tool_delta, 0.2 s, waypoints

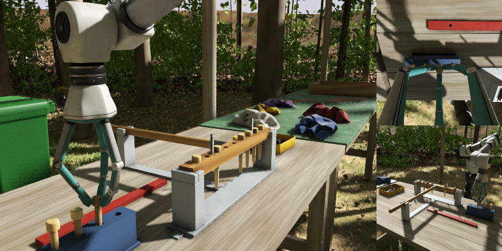R -165 250 550, 0 100 0, 90 0 44, 17, tips 0 -15 199, 14 8 200, -13 8 200. Base. Camera 369, 0 21 98, 100 1 0

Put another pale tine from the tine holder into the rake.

R500501447500500500483t500513495i482490492m518489492 B500500500
